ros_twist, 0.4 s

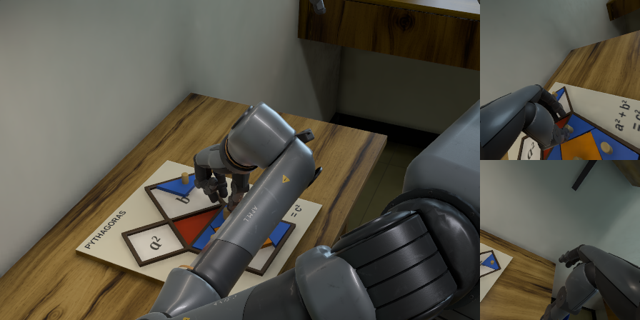R 542 -246 1122, 0 0 -100, 100 0 0, 96, tips 17 -13 122, 29 106 124, 6 107 125, -18 107 121. L 490 -9 861, 4 -1 -100, -96 26 -4, 20, tips 17 -29 123, 25 -66 125, 6 -65 124, -13 -40 66. Camera -128 715 1582, 52 -64 -56, -78 -63 0

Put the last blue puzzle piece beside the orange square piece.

right_twist: {linear: {x: 0.000, y: 0.000, z: 0.000}, angular: {x: 0.00, y: 0.00, z: 0.00}}
right_gripper: {position: 0.096}
right_thumb: {thumb_x: 0.000, thumb_y: 0.000, thumb_z: 0.000}
right_index: {index_x: 0.000, index_y: 0.000, index_z: 0.000}
right_middle: {middle_x: 0.000, middle_y: 0.000, middle_z: 0.000}
right_ring: {ring_x: 0.000, ring_y: 0.000, ring_z: 0.000}
left_twist: {linear: {x: 0.169, y: -0.044, z: 0.031}, angular: {x: 0.02, y: 0.07, z: 0.23}}
left_gripper: {position: 0.020}
left_thumb: {thumb_x: 0.000, thumb_y: 0.000, thumb_z: 0.000}
left_index: {index_x: 0.000, index_y: 0.000, index_z: 0.000}
left_middle: {middle_x: 0.000, middle_y: 0.000, middle_z: 0.000}
left_ring: {ring_x: 0.000, ring_y: 0.000, ring_z: 0.000}
